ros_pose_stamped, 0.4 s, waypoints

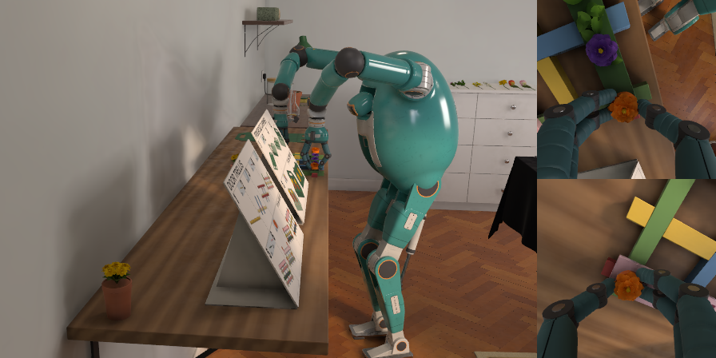R 436 -180 41, 1 -1 -100, -24 97 -1, 21, tips 0 -19 145, 12 19 146, -12 19 146. L 357 125 40, -1 -1 -100, -80 60 0, 21, tips 0 19 145, 12 -19 146, -12 -20 146. Base. Camera 905 2217 582, -17 -95 -27, -99 17 1
right_pose: {position: {x: 0.4360, y: -0.1798, z: 0.0405}, orientation: {x: -0.119, y: 0.993, z: -0.007, w: 0.002}}
right_gripper: {position: 0.0212}
right_thumb: {thumb_x: 0.0000, thumb_y: -0.0193, thumb_z: 0.1448}
right_index: {index_x: 0.0115, index_y: 0.0187, index_z: 0.1459}
right_middle: {middle_x: -0.0115, middle_y: 0.0192, middle_z: 0.1464}
left_pose: {position: {x: 0.3571, y: 0.1248, z: 0.0400}, orientation: {x: 0.446, y: -0.895, z: 0.002, w: 0.004}}
left_gripper: {position: 0.0213}
left_thumb: {thumb_x: 0.0000, thumb_y: 0.0189, thumb_z: 0.1449}
left_index: {index_x: 0.0115, index_y: -0.0193, index_z: 0.1461}
left_middle: {middle_x: -0.0115, middle_y: -0.0198, middle_z: 0.1460}
base: {forward: 0.0000, left: 0.0000, turn_left: 0.000}

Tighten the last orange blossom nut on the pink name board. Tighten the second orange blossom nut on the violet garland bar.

right_pose: {position: {x: 0.4347, y: -0.1755, z: 0.0405}, orientation: {x: -0.119, y: 0.993, z: -0.007, w: 0.003}}
right_gripper: {position: 0.0070}
right_thumb: {thumb_x: 0.0000, thumb_y: -0.0003, thumb_z: 0.1368}
right_index: {index_x: 0.0115, index_y: 0.0042, index_z: 0.1408}
right_middle: {middle_x: -0.0115, middle_y: 0.0034, middle_z: 0.1403}
left_pose: {position: {x: 0.3584, y: 0.1205, z: 0.0400}, orientation: {x: 0.446, y: -0.895, z: 0.002, w: 0.004}}
left_gripper: {position: 0.0060}
left_thumb: {thumb_x: 0.0000, thumb_y: -0.0008, thumb_z: 0.1370}
left_index: {index_x: 0.0115, index_y: -0.0051, index_z: 0.1416}
left_middle: {middle_x: -0.0115, middle_y: -0.0055, middle_z: 0.1408}
base: {forward: -0.0003, left: -0.0006, turn_left: 0.000}
